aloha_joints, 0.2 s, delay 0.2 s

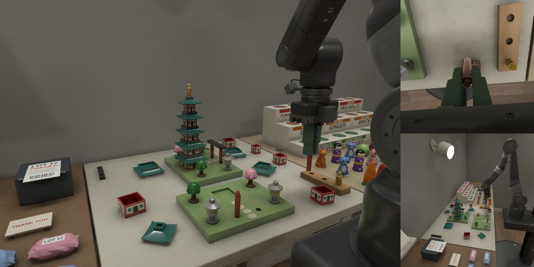R joints 10 25 119 -1 36 -10, 351 -122 121, 0 -1 -100, 0 -100 1, 11. Torso joints 474. Base. Camera -72 392 333, 86 -43 -26, -45 -89 -2
[0.183, 0.435, 2.077, -0.015, 0.630, -0.174, 0.10, 0.474, 0.000, 0.000, 0.000]

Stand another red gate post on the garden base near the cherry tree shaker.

[-0.151, 0.307, 2.160, 0.002, 0.671, 0.146, 0.07, 0.474, 0.000, 0.000, 0.000]
